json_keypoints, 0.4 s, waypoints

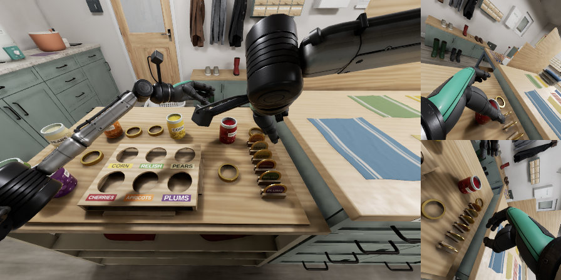R 443 -147 219, 0 -50 -87, 100 0 0, 22, tips 15 28 124, 24 65 125, 6 66 125, -9 41 66, -22 39 59. L 663 2 212, -11 -93 -35, -99 12 0, 96, tips 15 12 123, 21 -106 124, 4 -106 125, -13 -107 122, -28 -104 102. Base. Head 0 30. Camera 180 0 433, 75 0 -67, 0 -100 0
{"right": {"points": [442.2, -86.4, 323.1, 421.5, -146.5, 219.2, 463.5, -146.6, 219.4], "thumb": [15.1, 28.3, 124.0], "index": [23.8, 65.0, 125.3], "middle": [5.9, 65.6, 124.9], "ring": [-9.5, 40.5, 66.4], "little": [-21.5, 38.9, 59.3]}, "left": {"points": [675.6, 113.6, 253.9, 605.2, 8.7, 211.3, 720.4, -4.7, 211.9], "thumb": [15.0, 12.0, 123.1], "index": [21.1, -105.7, 124.2], "middle": [4.0, -106.2, 125.3], "ring": [-12.5, -106.9, 121.5], "little": [-28.1, -104.4, 102.2]}, "base": [0.0, 0.0, 0.000], "head": [0.001, 0.524]}

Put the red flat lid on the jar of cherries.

{"right": {"points": [454.1, -90.3, 221.0, 433.5, -150.4, 117.1, 475.6, -150.5, 117.3], "index": [23.8, 65.2, 125.3], "middle": [5.9, 64.9, 124.9], "ring": [-9.5, 40.6, 66.5], "little": [-21.4, 38.9, 59.2]}, "left": {"points": [674.2, 104.0, 175.1, 603.8, -0.9, 132.6, 719.0, -14.3, 133.1]}, "base": [-0.2, 0.0, 0.000]}
